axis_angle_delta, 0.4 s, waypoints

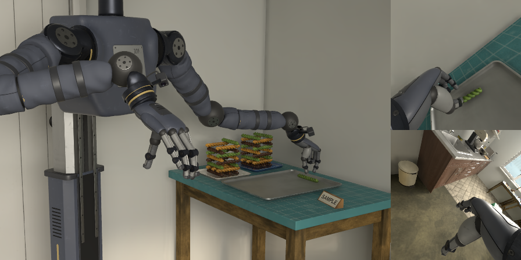R 490 -307 283, 0 0 -100, 100 0 0, 96, tips 15 -12 123, 21 106 124, 4 106 125, -13 107 122, -28 104 102. L 337 791 43, 0 0 -100, -42 -91 0, 11, tips 15 -28 124, 16 -65 126, 6 -44 74, -10 -40 65, -21 -39 59. Base. Camera 1151 -1181 541, -56 81 -16, 82 57 0

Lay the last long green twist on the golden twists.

right position: 0.0 -0.1 0.0
left position: -0.3 -0.6 -0.2; rotation: 0.77 -0.62 0.15 0.1; gripper: 1.2; thumb: 0.0 0.0 0.0; index: 0.0 0.0 0.0; middle: 0.0 0.0 0.1; ring: 0.0 -0.1 0.1; little: 0.0 0.0 0.0
base: 0.0 0.0 0.0
